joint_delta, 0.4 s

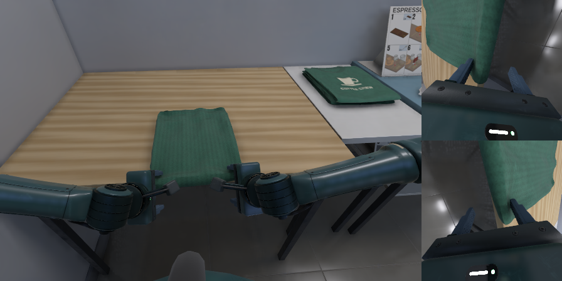R joints 80 42 -112 126 -160 65 12, 446 -99 -1, 66 19 -73, 74 2 67, 78. L joints 84 41 -118 125 -160 63 16, 446 103 -6, 65 -19 -74, -75 1 -66, 78. Torso joints 348. Base. Head -5 42. Camera 112 -8 463, 74 -7 -67, -9 -100 0

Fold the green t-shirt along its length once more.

R498499500497500498500499 L498499500497501498499499
